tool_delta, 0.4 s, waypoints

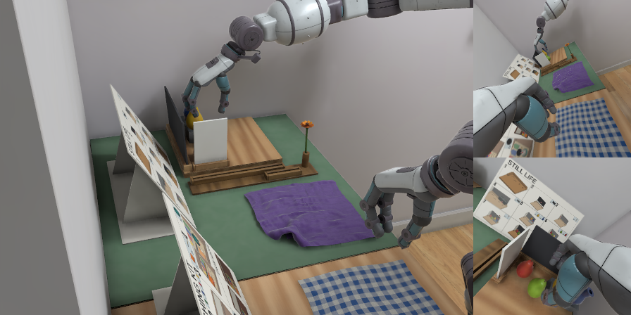R -80 655 1382, -4 100 2, -95 -3 -30, 62, tips 21 17 153, 30 99 155, 5 99 154. L 288 572 702, 0 100 0, 56 0 -83, 23, tips 22 -36 154, 30 -80 155, 6 -80 154. Base. Camera 807, 0 51 86, 100 -1 0

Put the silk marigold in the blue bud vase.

R535457463497474495500t500499500i500500500m500500500 L500500500500500500501t500500500 B500500500
